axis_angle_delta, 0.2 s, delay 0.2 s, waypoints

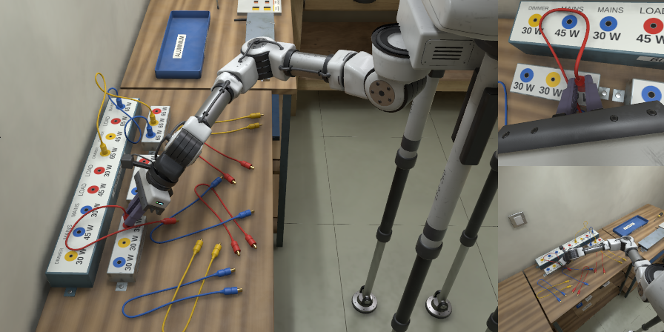R 829 179 878, 60 23 -76, 36 -93 0, 13. Base. Camera 516 976 1804, 3 -73 -69, -100 -4 -1

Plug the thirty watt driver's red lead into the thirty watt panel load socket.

position: 0.0 0.0 0.2; rotation: 0.99 -0.13 -0.03 0.8; gripper: 2.8
base: 0.0 0.0 0.0
